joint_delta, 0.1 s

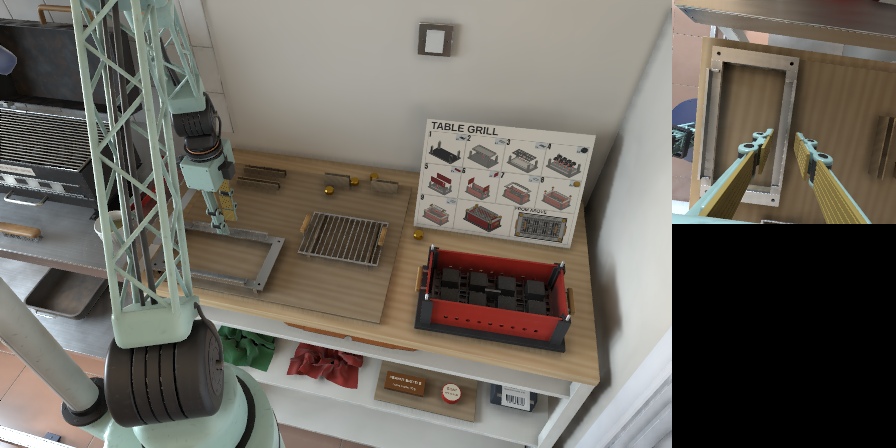R joints -31 39 126 0 15 -68, 555 315 77, 0 0 -100, 99 16 0, 42. Torso joints 153. Base. Camera -176 -402 1054, 61 32 -72, 41 -91 -5

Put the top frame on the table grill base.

R500506500502493498500 B500500500
